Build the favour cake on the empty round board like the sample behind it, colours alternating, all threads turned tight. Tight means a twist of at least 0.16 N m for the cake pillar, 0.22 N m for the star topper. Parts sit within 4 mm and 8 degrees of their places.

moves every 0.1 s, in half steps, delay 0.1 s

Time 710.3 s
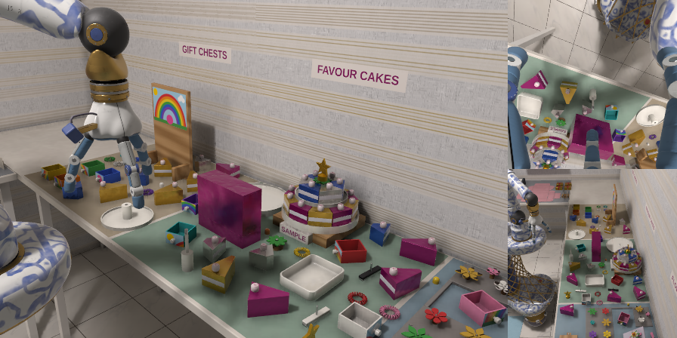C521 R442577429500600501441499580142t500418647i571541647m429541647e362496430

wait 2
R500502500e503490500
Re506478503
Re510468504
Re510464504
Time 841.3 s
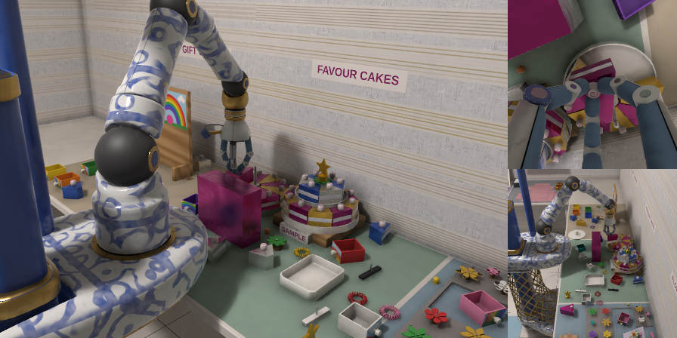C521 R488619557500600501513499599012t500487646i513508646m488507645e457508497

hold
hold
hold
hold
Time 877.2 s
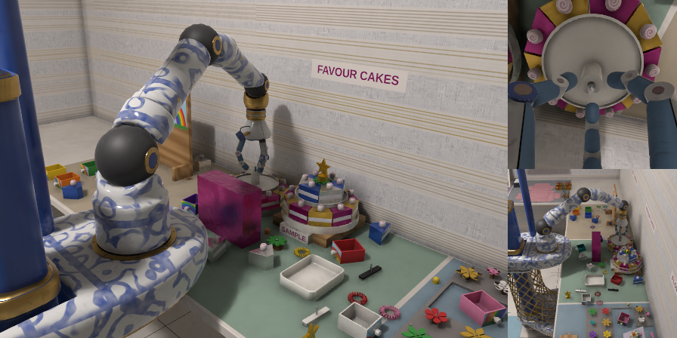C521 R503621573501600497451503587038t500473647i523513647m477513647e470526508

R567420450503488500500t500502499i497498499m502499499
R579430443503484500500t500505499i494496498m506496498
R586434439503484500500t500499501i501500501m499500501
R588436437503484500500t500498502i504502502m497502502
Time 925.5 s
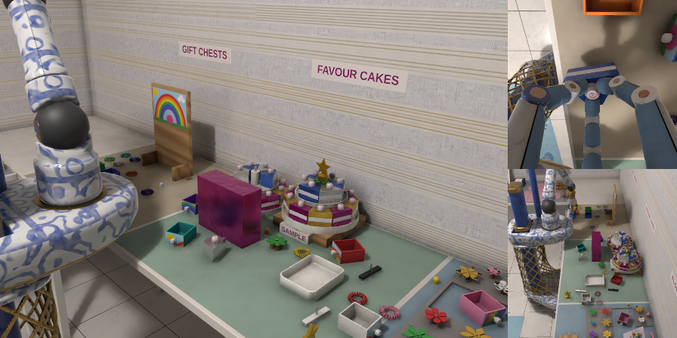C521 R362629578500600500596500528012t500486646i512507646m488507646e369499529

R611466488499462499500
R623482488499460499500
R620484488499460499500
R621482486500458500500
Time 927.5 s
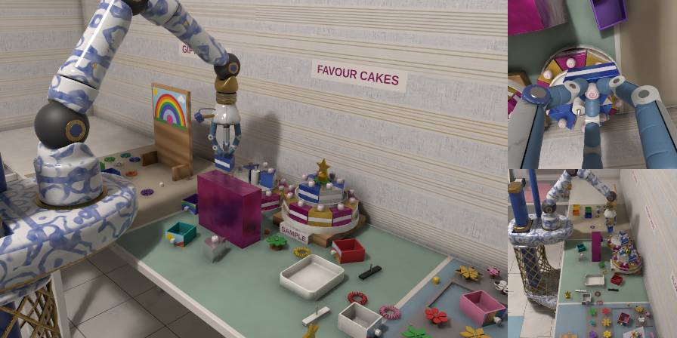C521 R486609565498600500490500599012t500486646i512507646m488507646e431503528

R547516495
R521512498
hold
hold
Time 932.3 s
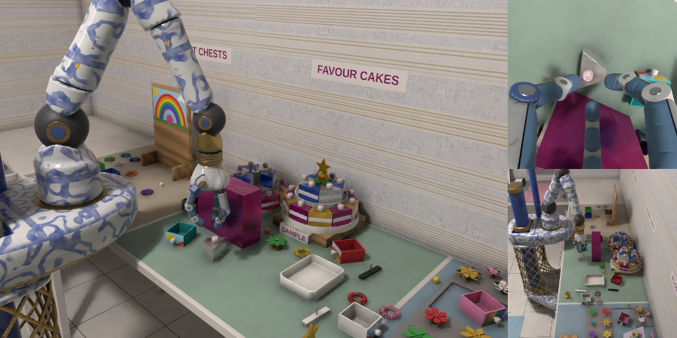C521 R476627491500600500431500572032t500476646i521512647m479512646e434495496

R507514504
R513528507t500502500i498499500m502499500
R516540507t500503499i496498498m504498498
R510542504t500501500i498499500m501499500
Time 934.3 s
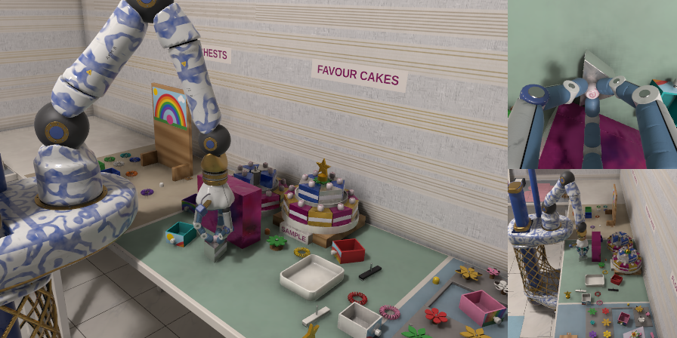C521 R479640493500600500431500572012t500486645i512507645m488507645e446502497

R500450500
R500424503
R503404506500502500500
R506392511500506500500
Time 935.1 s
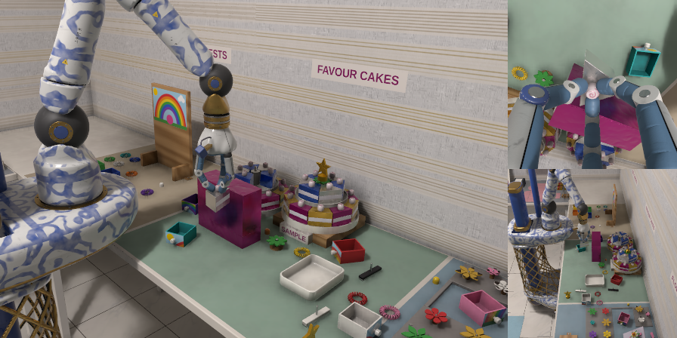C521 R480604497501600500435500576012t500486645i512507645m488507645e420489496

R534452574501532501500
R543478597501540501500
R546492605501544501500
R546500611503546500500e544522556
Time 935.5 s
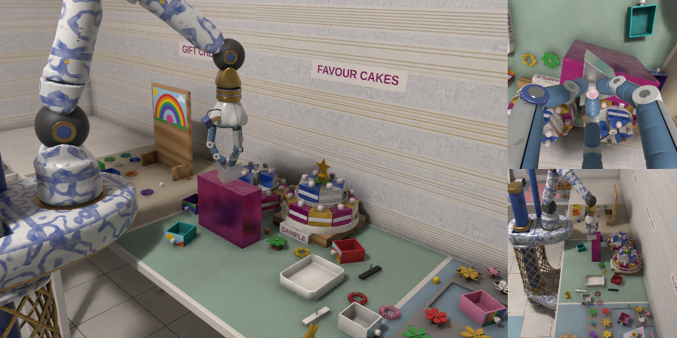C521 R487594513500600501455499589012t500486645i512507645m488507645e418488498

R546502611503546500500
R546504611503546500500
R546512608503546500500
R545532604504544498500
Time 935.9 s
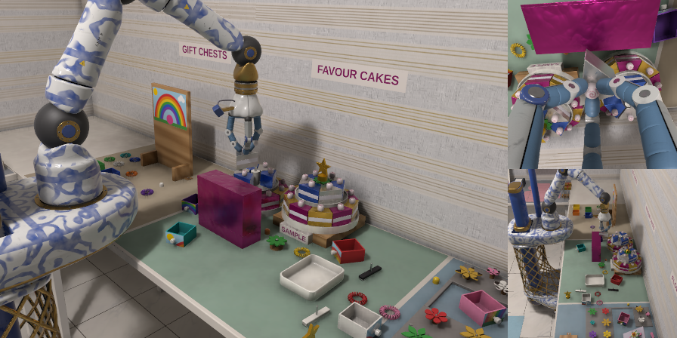C521 R498595539499600501490499600012t500486645i512507645m488507645e430496513

R542550595503540497500
R537560583501528499500
R531558571501516499500
R522548549
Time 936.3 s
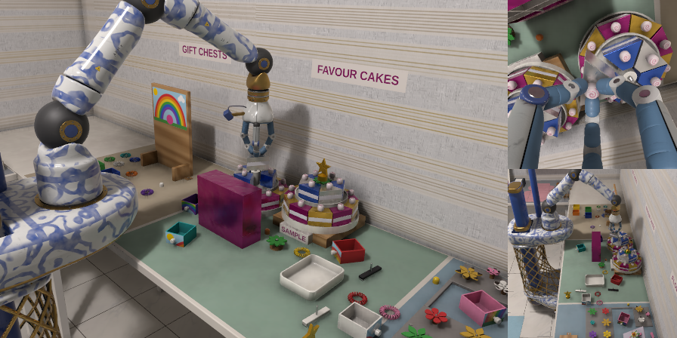C521 R505605555500600501511499599012t500486645i512507645m488507645e437504523

R513536527
R506520511
hold
R500500500503502500500
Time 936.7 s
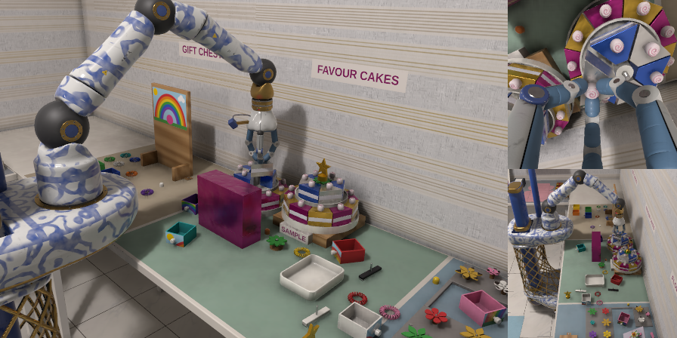C521 R508612561501600502512498599012t500486645i512507645m488507645e442511529

hold
hold
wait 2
R501502501497496500500
R502506504494492500500
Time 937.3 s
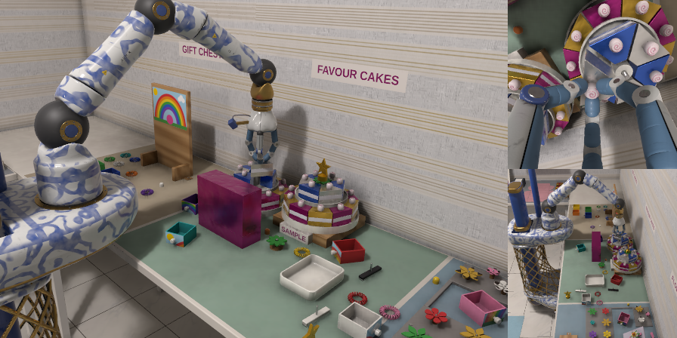C521 R508612561500600503513497599012t500486645i512507645m488507645e442511528

R500510503
R499514501
R500522500
R500534500
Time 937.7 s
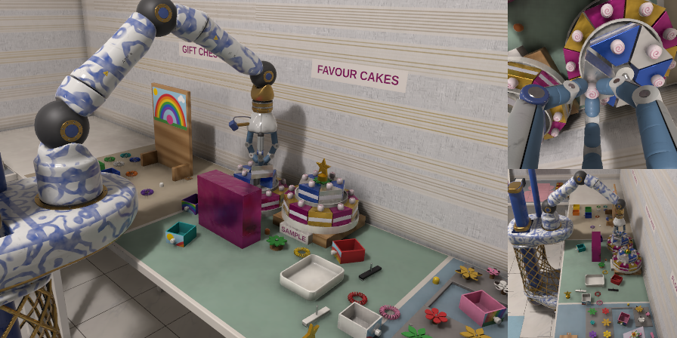C521 R508614561500600501510499600012t500486645i512507645m488507645e443512530

R500536500
R499530499
R499518504
R497510506
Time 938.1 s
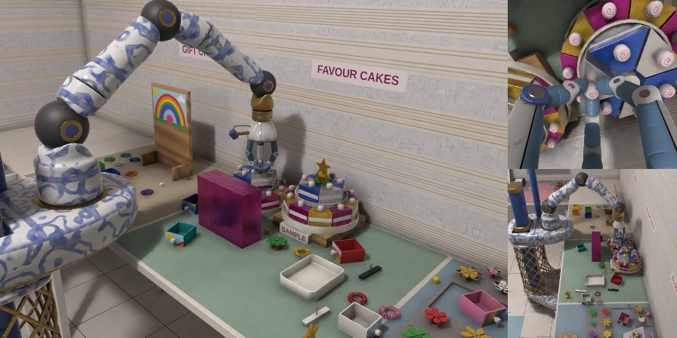C521 R508620561500600501510499600012t500486645i512507645m488507645e445515531

R499506504
R499508501
R500508500
R501506499t500505498i493496497m508495496
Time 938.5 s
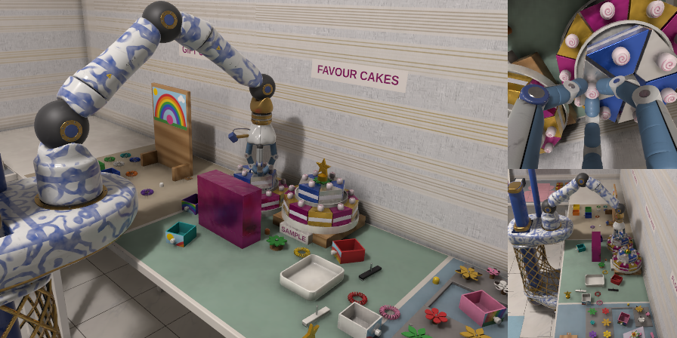C521 R507623562500600501510499600012t500486645i512507645m488507645e445516532

R501504499t500502499i498499499m503498499
R501504499t500499500i501500500m499500500
R500500500t500499500i501501500m499501500
Rt500498500i501501500m498501500
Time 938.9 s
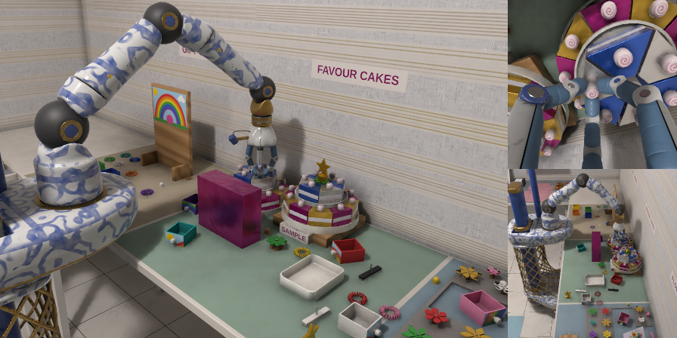C521 R508624562500600501510499600014t500485646i513507646m487507646e446516532

Rt500498500i502501500m498501500
R500498500t500497500i502501500m498501500
Ri503502500m497502500
Rt500498500i503502500
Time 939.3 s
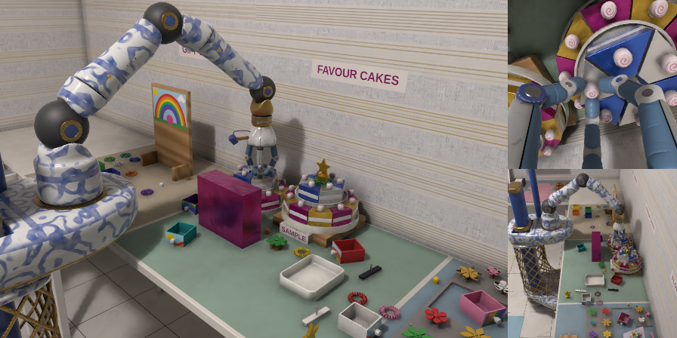C521 R508623562500600501510499600019t500482646i515508646m485509646e446516532

R499496499500498500500t500498501
R500478494500496500500i502501501m498501501
R503460486500492500500t500496501i504502501m496502501
R509450456500478500500t500491500i508505501m492505501
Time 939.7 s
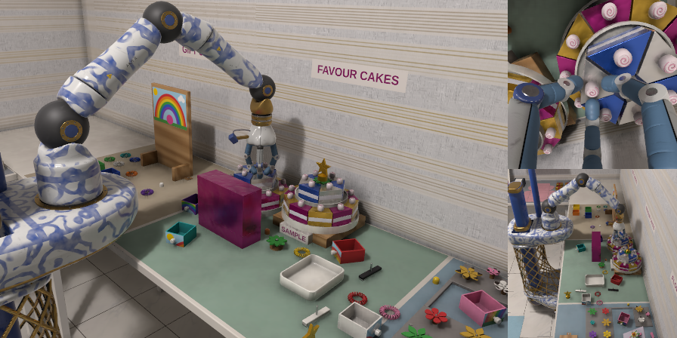C521 R507622561500600501508499600025t500479647i518510646m482510646e445515531

R513452426499462501500t500486500i512507500m488507500
R518456403500450503500t500483500i515509500m485508500
R522460393501442501500m489506500e502470438
R520466389501440501500
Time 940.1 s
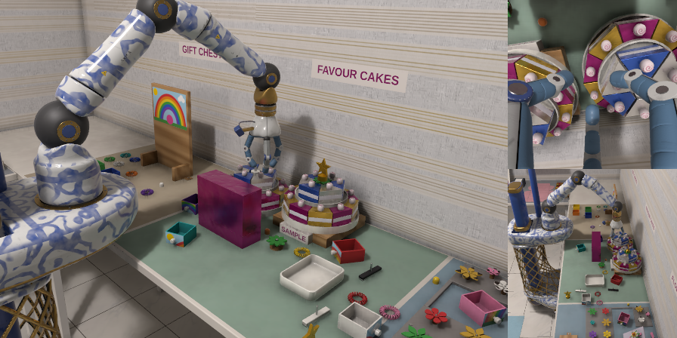C521 R511611545499600501478499598057t500463647i531518647m469518647e444507518

R519470391501442501500
R522476388500440500500
R523486386500440500500
R519510394501446501500
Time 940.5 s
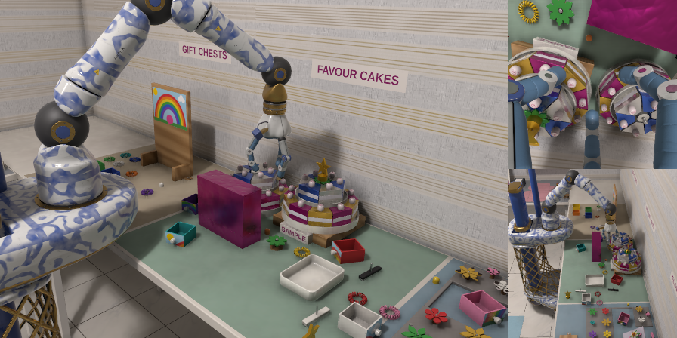C521 R515605522499600502440498580066t500459647i536521647m465520647e446504505

R519536405501456501500
R514570430500474500500
R509594456
R504604476
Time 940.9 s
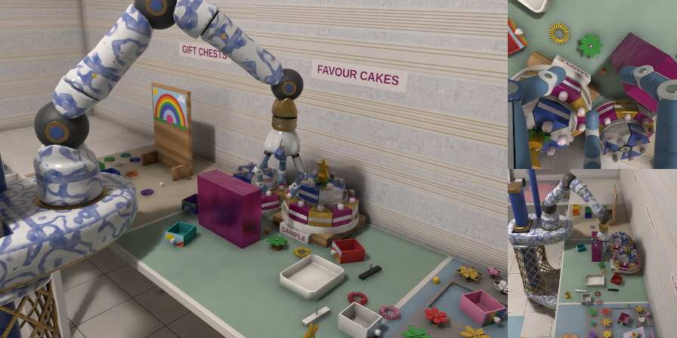C521 R518615504497600503421496561066t500459647i536521647m465520647e453509497

R503594486
R500570494
R500546500
R499522501
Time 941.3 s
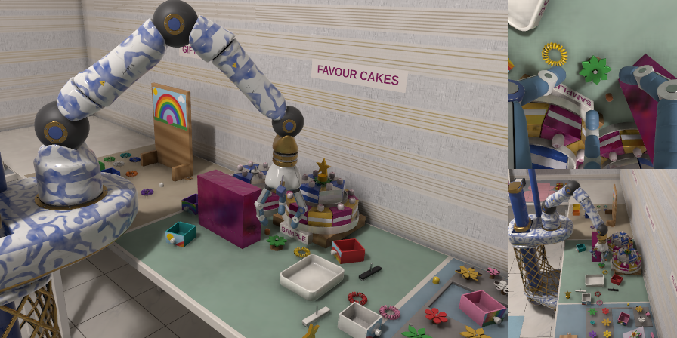C521 R519633502497600502421496561066t500459647i536521647m465520647e460516497

R500508500
hold
R500498500500498500500
hold
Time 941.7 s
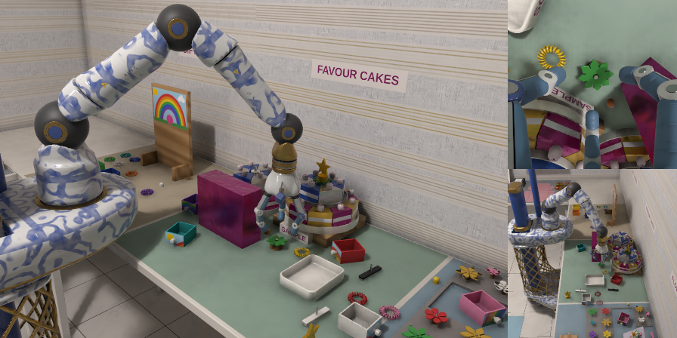C521 R519635502498600502421497562066t500459647i536521647m465520647e460517497

R500498500500500500500
R500502500
R500514506
R497528511t500502500i498499500m501499500
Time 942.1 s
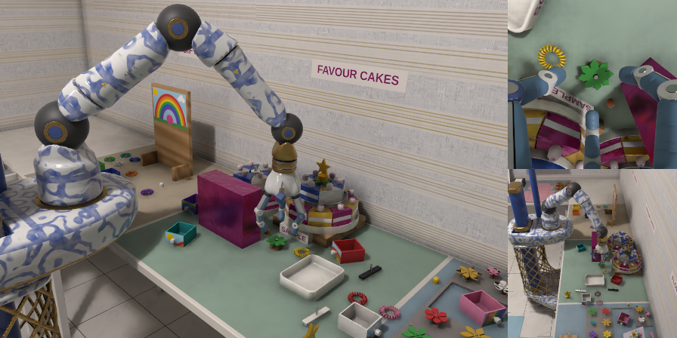C521 R519635502498600502421497561066t500459647i536521647m465520647e460517497

R496540513t500504499i495497499m505497499
R497544509t500502500i498499500m501500500
R500538506
R500530503t500502500i498499500m502499500e511518508
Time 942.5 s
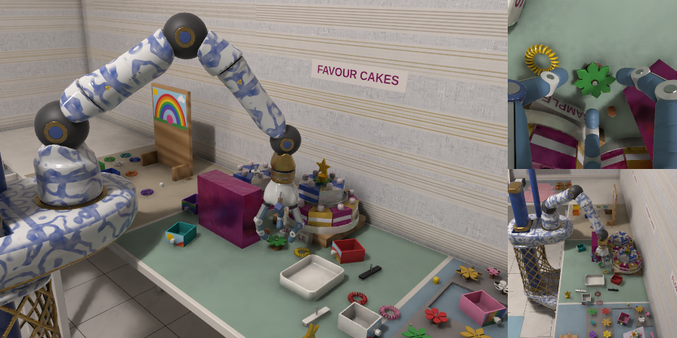C521 R518643504497600502421497561060t500461647i533519647m467519647e463521498

R500518500t500505500i496497500m505497500e507512507
R500510500t500505500i496497500
R500506500t500505500i496497500m505497500
Rt500501500i499500500m501499500
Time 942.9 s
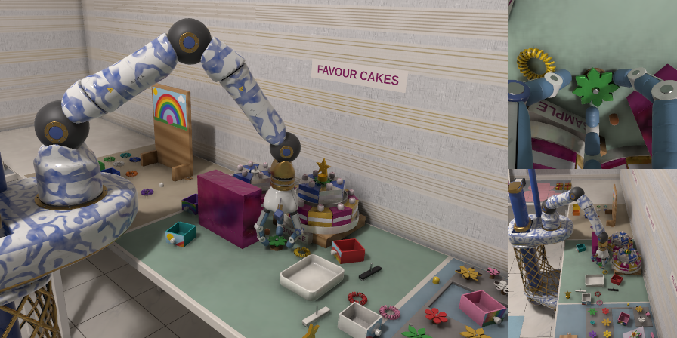C521 R518647504498600502421497561052t500466647i530517647m471517647e465524499

Rt500504499i494497499m505497499
Rt500502500i498499500m502499500
Rt500508500i494496500m504498500
Rt500501500i498499500m501499500
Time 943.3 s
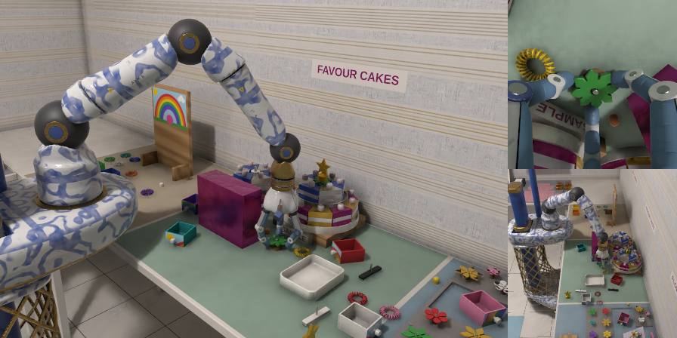C521 R518647504498600502421497561046t500469646i527516647m474515647e465524499

Rt500503499i494497498m506497498
Rt500505497i489494495m510495496
Rt500507497i488493495m511495496
hold
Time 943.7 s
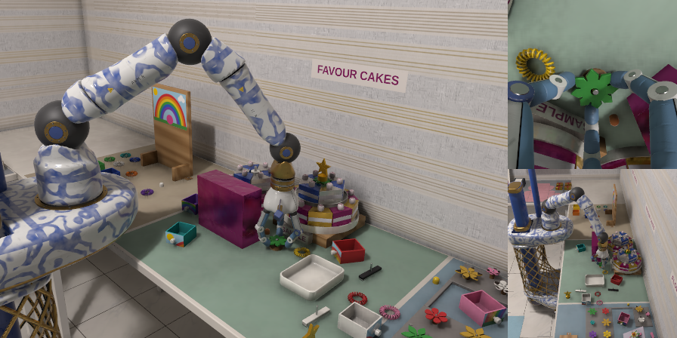C521 R518647504498600502421497561042t500471646i526515646m475513646e465524499

Rm510497497
Ri489494496
Rm510498497
hold
R500494500
R500476500
R499452501
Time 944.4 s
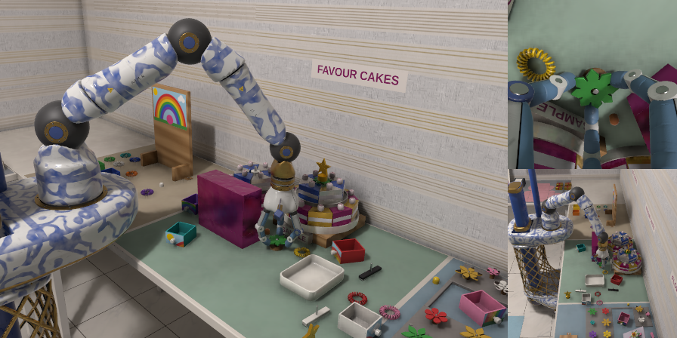C521 R519645504498600502421497561042t500471646i526515646m476513646e465523499

R499422504
R497398509
R496386516i489493496m511499497
R495384523
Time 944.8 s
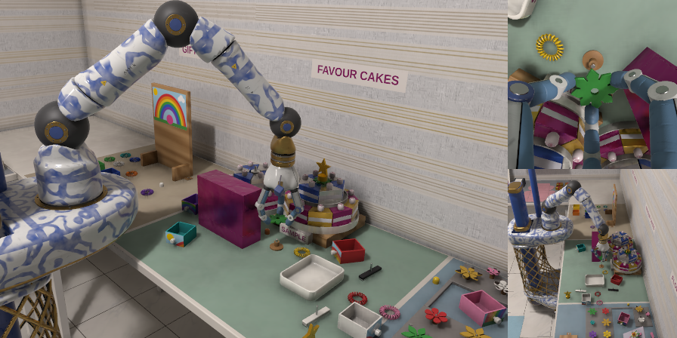C521 R518629505498600502421497561042t500471646i526515646m476513646e459515498

R494384533499502501500
R492394543
R486432572500502500500e465476533
R480474602500504500500
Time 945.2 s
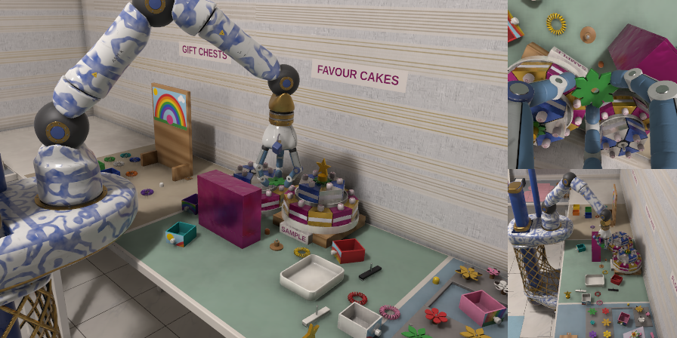C521 R516605516499600502422498562042t500471646i527514646m477514646e446503502

R477506619497504500500
R477518619499504499500
R476524618500504500500
R477524616500504500500
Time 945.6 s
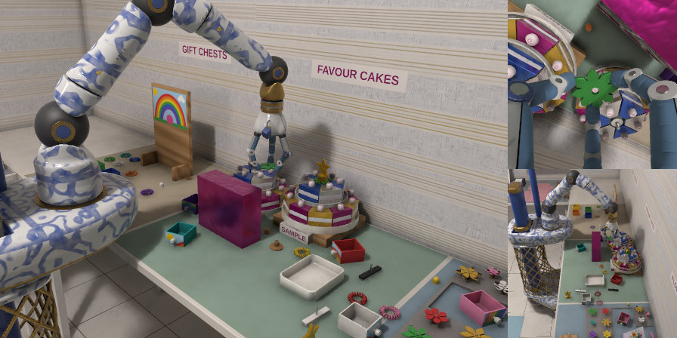C521 R511608540499600501424499565042t500471646i527514646m477514646e445506513

R477526619499504499500
R478526615500504497500
R478528607i487495495m509498497
R482528591501502499500
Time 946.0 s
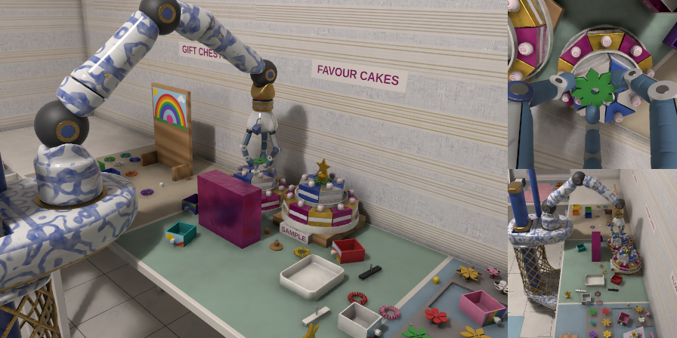C521 R507614564500600500425500567042t500471646i527515646m477514646e446512526

R487530565
R494530535
R499520513
hold
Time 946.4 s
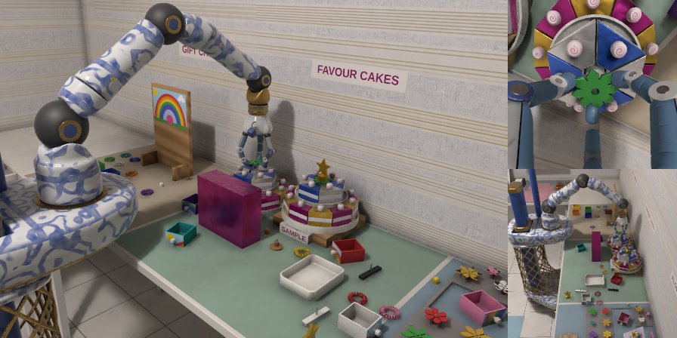C521 R505619573500600500426500567042t500472645i527515646m476514646e447517531

hold
R499500499
hold
R500502500
